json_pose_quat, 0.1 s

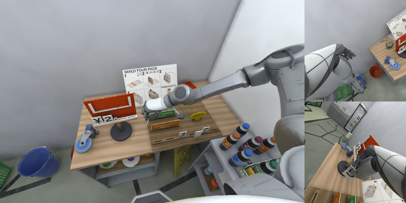R 501 -75 1060, 13 22 -97, 19 95 24, 0, tips 17 40 134, 24 57 136, 6 55 136, -11 53 132. L 418 529 1415, 0 0 -100, -100 0 0, 104, tips 9 10 133, 25 -112 135, 7 -113 135, -11 -113 131. Base. Head -12 48. Camera 131 -16 1607, 65 -14 -75, -21 -98 0
{"right": {"position": [0.501, -0.075, 1.060], "rotation": [0.054, 0.104, 0.986, 0.117], "gripper": 0.000, "thumb": [0.017, 0.040, 0.134], "index": [0.024, 0.057, 0.136], "middle": [0.006, 0.055, 0.136], "ring": [-0.011, 0.053, 0.132]}, "left": {"position": [0.418, 0.529, 1.415], "rotation": [0.001, 0.707, -0.707, -0.001], "gripper": 0.104, "thumb": [0.009, 0.010, 0.133], "index": [0.025, -0.112, 0.135], "middle": [0.007, -0.113, 0.135], "ring": [-0.011, -0.113, 0.131]}, "base": [0.000, 0.000, 0.000], "head": [-0.209, 0.839]}

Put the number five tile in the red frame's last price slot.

{"right": {"position": [0.506, -0.043, 1.081], "rotation": [0.088, 0.268, 0.951, 0.126], "thumb": [0.017, 0.058, 0.128], "index": [0.022, 0.046, 0.131], "middle": [0.006, 0.052, 0.134], "ring": [-0.011, 0.050, 0.131]}, "left": {"position": [0.419, 0.530, 1.414]}}
